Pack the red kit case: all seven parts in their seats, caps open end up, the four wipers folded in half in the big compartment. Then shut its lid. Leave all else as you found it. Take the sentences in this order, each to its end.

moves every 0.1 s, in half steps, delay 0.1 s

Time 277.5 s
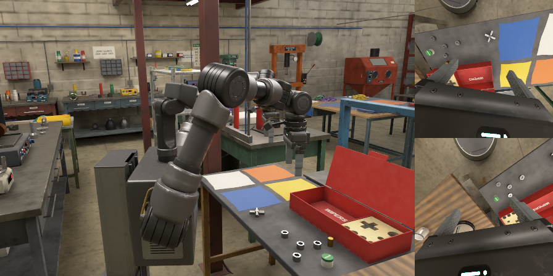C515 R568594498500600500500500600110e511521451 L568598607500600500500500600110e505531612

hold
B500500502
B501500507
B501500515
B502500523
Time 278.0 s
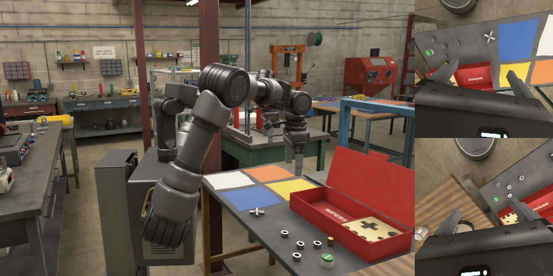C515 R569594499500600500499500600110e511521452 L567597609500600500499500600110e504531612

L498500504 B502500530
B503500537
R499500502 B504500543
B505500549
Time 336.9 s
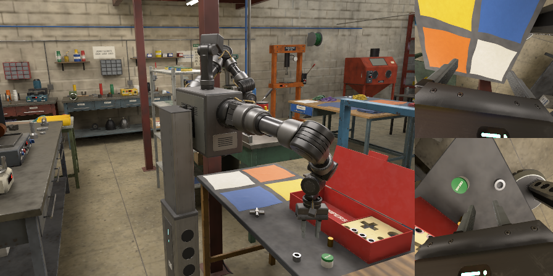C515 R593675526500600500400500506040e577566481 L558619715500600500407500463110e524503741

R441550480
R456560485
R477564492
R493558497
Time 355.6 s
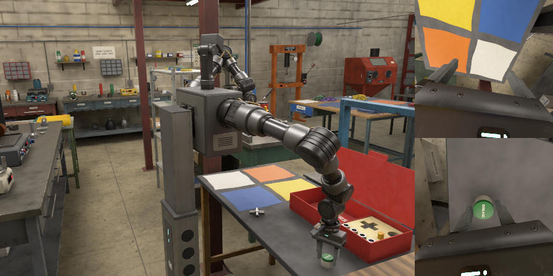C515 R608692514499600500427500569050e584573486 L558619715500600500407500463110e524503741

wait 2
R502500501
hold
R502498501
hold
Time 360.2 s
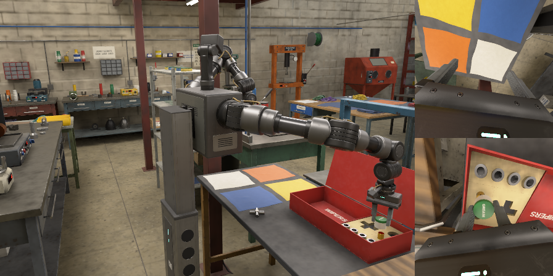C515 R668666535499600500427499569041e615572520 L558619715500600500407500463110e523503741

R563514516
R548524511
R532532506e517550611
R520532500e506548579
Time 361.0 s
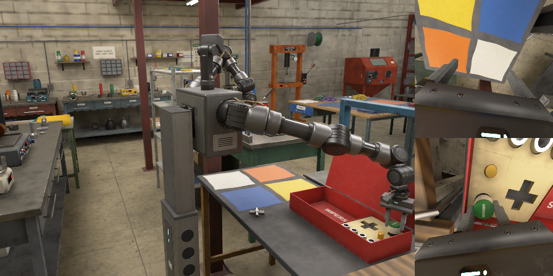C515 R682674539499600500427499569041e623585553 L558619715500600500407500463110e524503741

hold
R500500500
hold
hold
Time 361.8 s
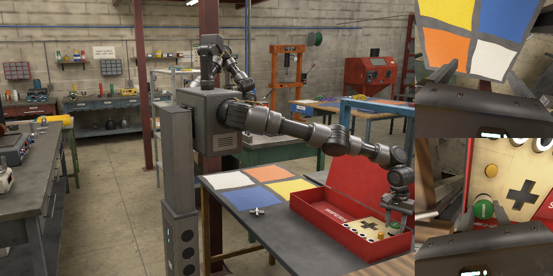C515 R682675539499600500427499569041e623586553 L558619715500600500407500463110e524503741

R500508500
R500506500
hold
hold
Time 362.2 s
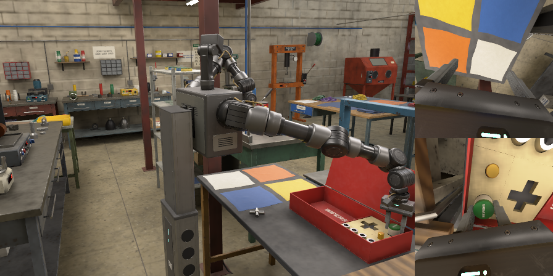C515 R683676539499600500427500569041e623587554 L558619715500600500407500463110e524503741

hold
R500504500
R500508500
R499512502
R499510502
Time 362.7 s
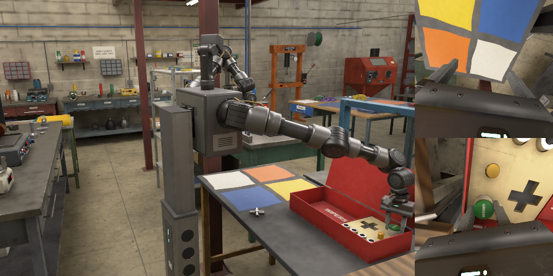C515 R683677539499600500427499569041e622588554 L558619715500600500407500463110e524503741

R500510500
R501506498
R500504500
hold
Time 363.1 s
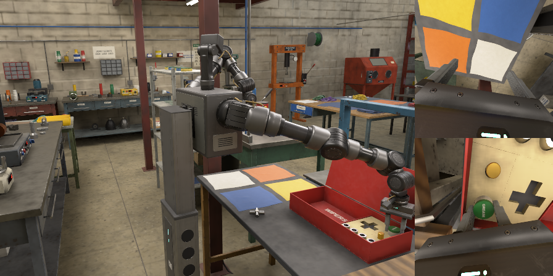C515 R683679539499600500427499569041e622590554 L558619715500600500407500463110e524503741

hold
hold
R500500500500500500510
R500500500500500500507
hold
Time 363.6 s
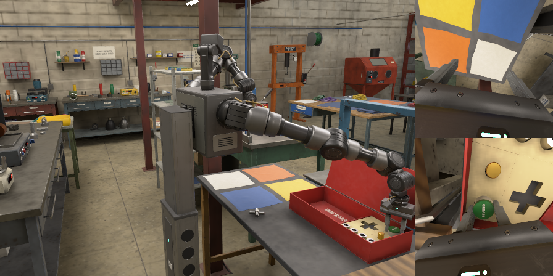C515 R683679539499600500427500569041e622590554 L558619715500600500407500463110e524503741

hold
hold
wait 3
R498478499
R496462498
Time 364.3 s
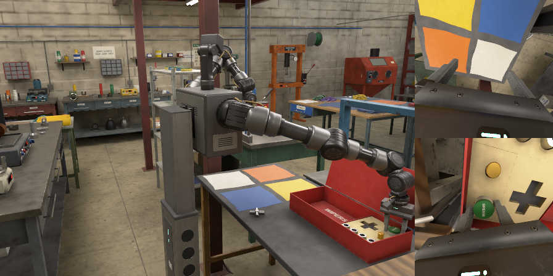C515 R683679539499600500427500569048e622590554 L558619715500600500407500463110e524503741

R488462503e507454466
R474472510501498503500e499450434
R470472513502496501500e491454408
R470472513500494500500
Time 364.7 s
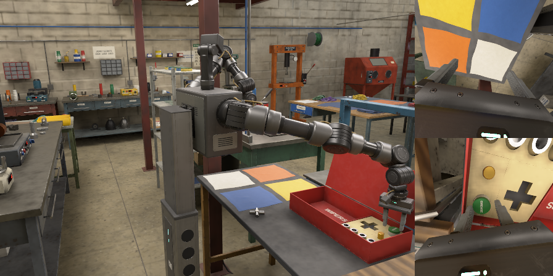C515 R680673540499600500427499569048e623582547 L558619715500600500407500463110e524503741

R456476519500492500500
R436484530500490500500
R422488537500488500500
R416494541502486501500
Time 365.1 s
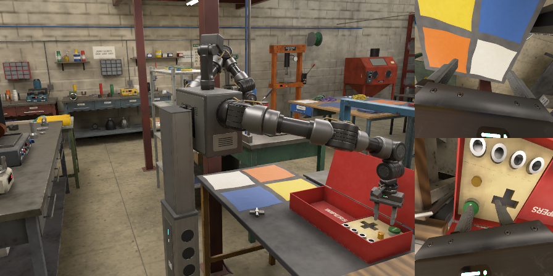C515 R672668543500600500424500565048e618575528 L559619715500600500407500463110e524503741

R413500542502486501500
R413502542502486501500
R414504544501486503500
R416502545501486503500
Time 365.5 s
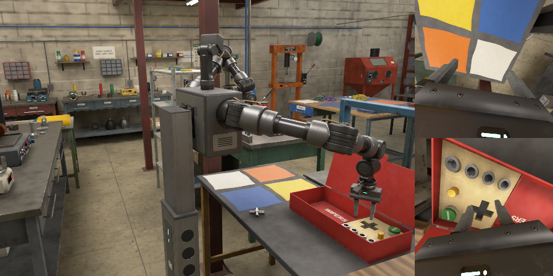C515 R654667551501600500418500557048e612575515 L558619715500600500407500463110e524503741

R415504547501486503500
R416502545502486501500e496498494
R416502545500486500500
R418502546499486502500
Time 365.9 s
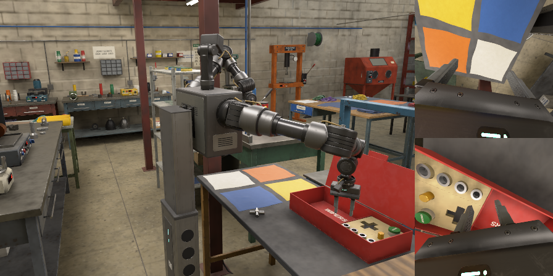C515 R637668560500600500412500548048e610575512 L558619715500600500407500463110e524503741

R419504549501486503500
R420502549501486503500e515502525
R420502549502488501500e519502535
R422502550500488500500e525502542
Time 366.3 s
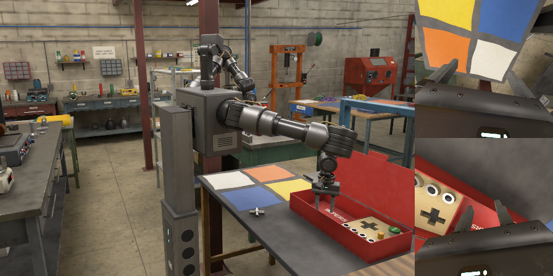C515 R621668570500600500408500540048e611576515 L558619715500600500407500463110e524503741

R420504551500488500500e530502555
R423506553499488502500e535500569
R425508554499488502500e537500583
R424510556502488501500e532510589
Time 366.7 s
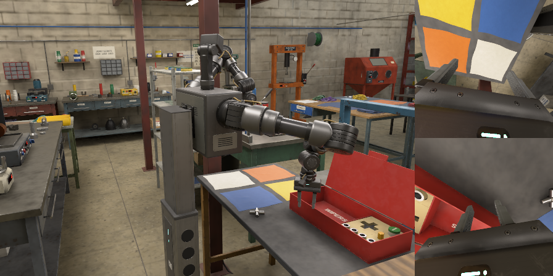C515 R605669580500600500405500532048e617577526 L558619715500600500407500463110e524503741

R426512556502488501500e526520598
R426514556499488502500e526518611
R429516555500490500500e519518623
R429518555500490500500
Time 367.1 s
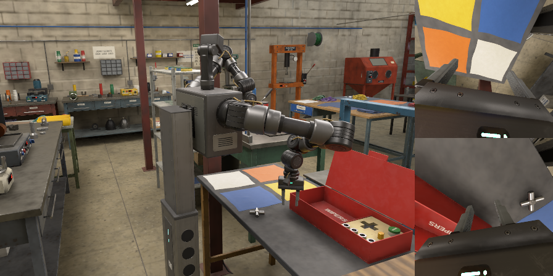C515 R589672591499600500403499524048e623579546 L558619715500600500407500463110e524503741

R426520556500490500500e501532628
R426522556500490500500e493522640
R429524555500492500500e481526634
R429526554500492500500e469536620
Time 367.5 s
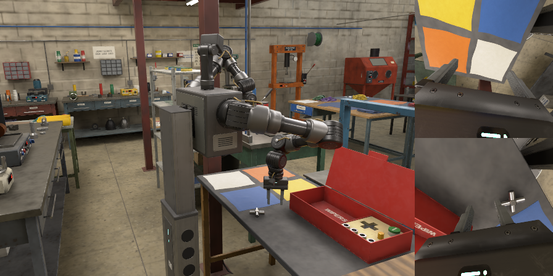C515 R574676603500600500401500517048e623585574 L558619715500600500407500463110e524503741

R435530547499492502500e464542598
R445530539
R458526529502496501500
R470520522
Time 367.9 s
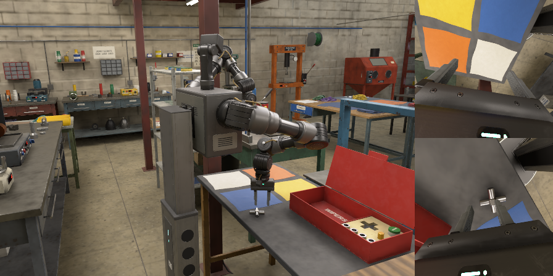C515 R561682612499600500401499512048e617592595 L558619715500600500407500463110e524503741

R483512512500498500500
hold
hold
R500500500
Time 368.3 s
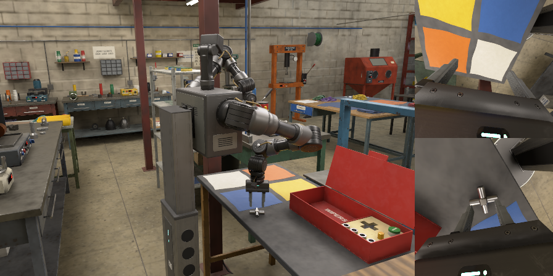C515 R557685615499600500401499510048e613596600 L558619715500600500407500463110e524503741

hold
R500500500500500500538
R500502500
R502504501
R500506500
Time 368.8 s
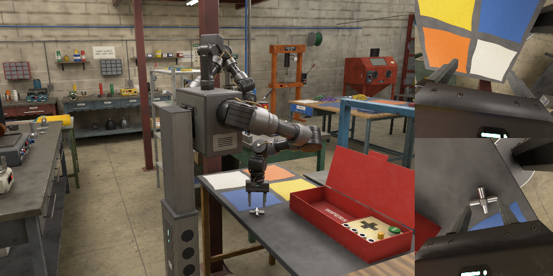C515 R557685616499600500401499510066e613596600 L558619715500600500407500463110e524503741

R500508500
R500512500
R500514500
R499516497
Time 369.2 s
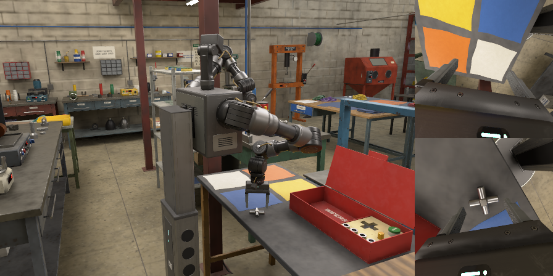C515 R557686616499600500401499510086e613597599 L558619715500600500407500463110e524503741

R501518498
R500520500
R500522500
R498522499
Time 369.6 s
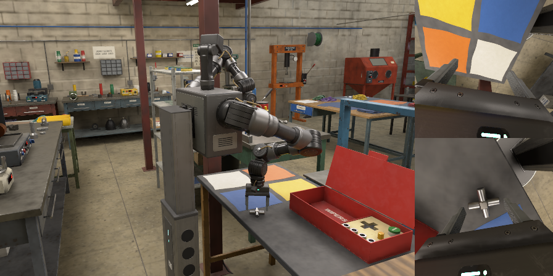C515 R557690616499600500401499510086e612600597 L558619715500600500407500463110e524503741

R500518500
R500512500
R500506500
hold
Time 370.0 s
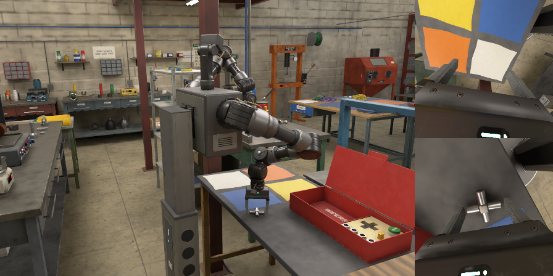C515 R557694616499600500401499510086e612603595 L558619715500600500407500463110e524503741

hold
R500502500500500500460
R500502500500500500460
R500502500500500500460
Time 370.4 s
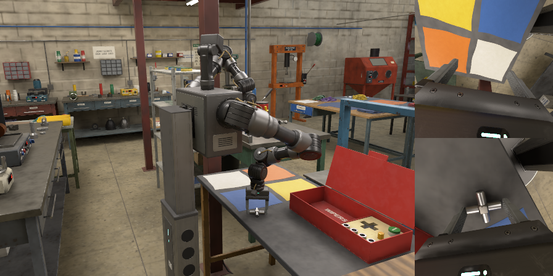C515 R557694616499600500401499510075e611604595 L558619715500600500407500463110e524503741

R500500500500500500490
R500500500500500500490
R500500500500500500490
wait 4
R500496500
R500492500
R501482498
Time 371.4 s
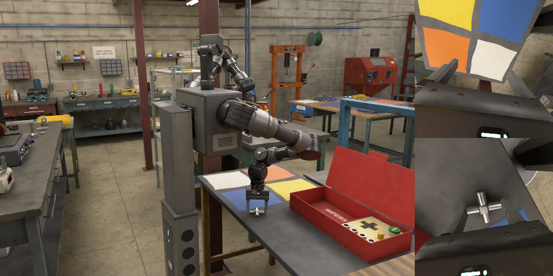C515 R557694616499600500401499510074e612604594 L558619715500600500407500463110e524503741

R504472495
R516460490500498500500
R532450482
R547452475500496500500
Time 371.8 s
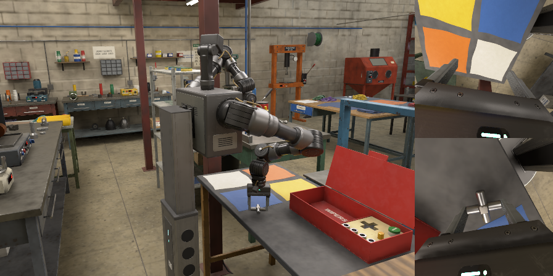C515 R560688614499600500400499510074e613600595 L558619715500600500407500463110e524503741

R553462469500494500500
R557470467500492500500e532452431
R557470467501492498500e531452428
R559466467500492500500e522450427
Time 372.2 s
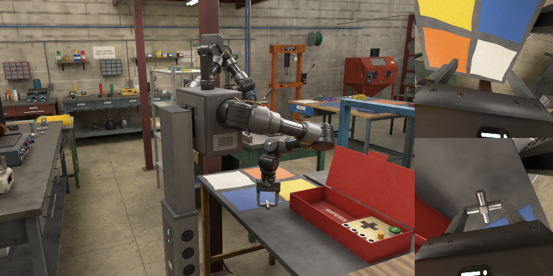C515 R571680608499600500400499505074e620590584 L559619715500600500407500463110e524503741

R556464468500492500500e520452423
R555464470500492500500e514452425
R555466470500492500500e511452428
R560468470500492500500
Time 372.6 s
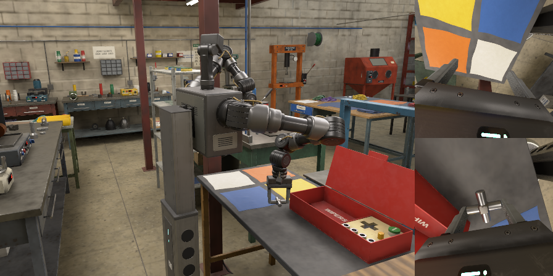C515 R582674602499600500400499500074e625580568 L558619715500600500407500463110e524503741

R560470470500492500500
R561476468500492500500
R561482468501492498500
R563488467501492498500
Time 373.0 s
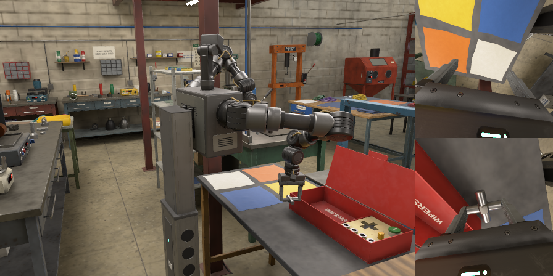C515 R595668595499600500400499494074e625572552 L558619715500600500407500463110e524503741

R564492465500492500500
R562496465498492499500
R562496465499492497500
R564496465501490498500e486482458
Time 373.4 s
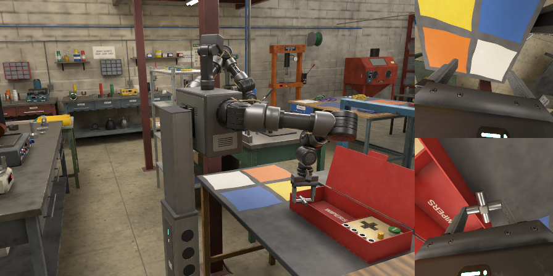C515 R608667589499600500401499488074e623568539 L558619715500600500407500463110e524503741

R564496465500490500500
R563496463500490500500
R562496465500492500500
R562496465501492498500
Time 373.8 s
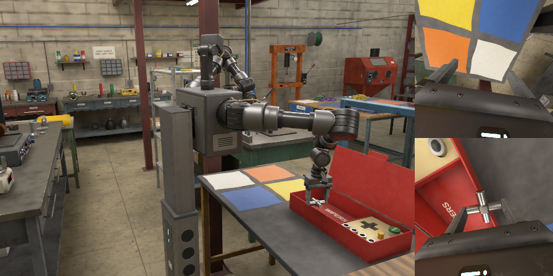C515 R621667581499600500402499481074e620565531 L558619715500600500407500463110e524503741

R564496465501492498500
R564498465500492500500
R562498465498492499500
R564498465498492499500
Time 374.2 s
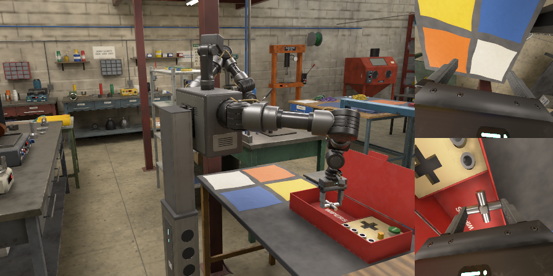C515 R634667574499600501403499475074e618564526 L558619715500600500407500463110e524503741

R561500466501492498500e501492498
R563500467501490498500
R561502466500490500500
R564502465500492500500
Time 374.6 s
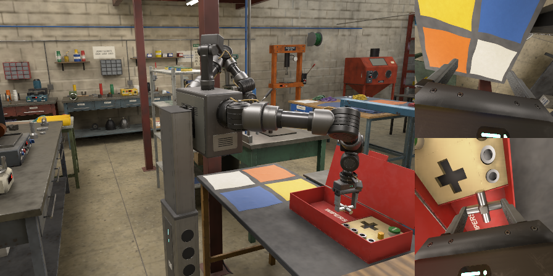C515 R647667567500600501405500469074e618563525 L558619715500600500407500463110e524503741

R562504465498494499500
R561508466499494497500
R559512467
R547522473500498500500
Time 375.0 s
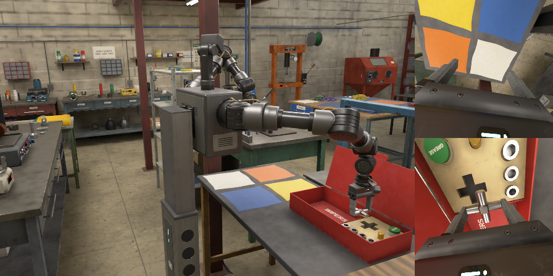C515 R660669560499600500407500464074e619565528 L559619715500600500407500463110e524503741

R532530484
R519530491
R511522494
R503510497
